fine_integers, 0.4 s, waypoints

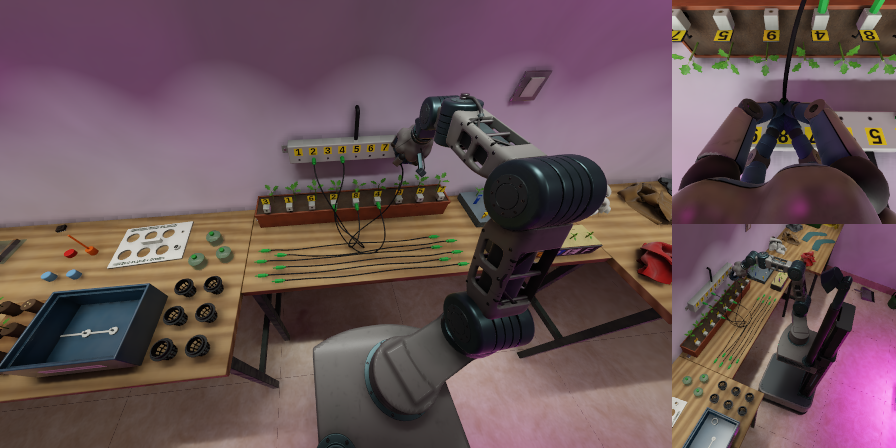R 646 -162 288, 58 -4 -81, 61 68 40, 2, tips 0 -13 160, 13 0 160, 0 8 158, -7 0 158. Base. Head -8 50. Camera 17 152 726, 64 -9 -77, -14 -99 0
64645,-16233,28757,10270,23289,2803,209,0,-1298,15983,1275,0,16012,0,810,15759,-724,0,15812,0,0,0,-1406,8717

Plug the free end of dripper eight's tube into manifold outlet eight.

65363,-16321,28680,10275,23208,2822,0,0,1704,13988,-2920,0,12815,0,-2780,12964,2864,0,12916,4,1,1,-1414,8707
